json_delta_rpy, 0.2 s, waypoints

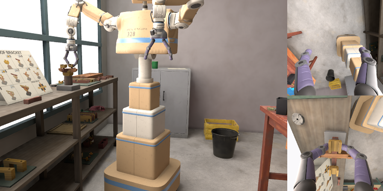R 253 -480 1001, 1 -1 -100, -23 97 -1, 27, tips 0 -22 145, 0 21 145. L 410 273 1066, 0 0 -100, 0 -100 0, 126, tips 0 75 146, 0 -74 147. Base. Camera 1616 779 1078, -89 -43 -17, -44 90 1

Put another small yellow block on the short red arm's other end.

{"right": {"position": {"x": 0.2, "y": -0.2, "z": -0.6}, "grip": 0.09, "thumb": {"thumb_x": 0.0, "thumb_y": 1.0, "thumb_z": 0.0}, "index": {"index_x": 0.0, "index_y": -1.0, "index_z": 0.0}}, "left": {"position": {"x": 0.2, "y": -0.2, "z": 0.0}}, "base": {"forward": -0.2, "left": -0.2, "turn_left": 0.0}}
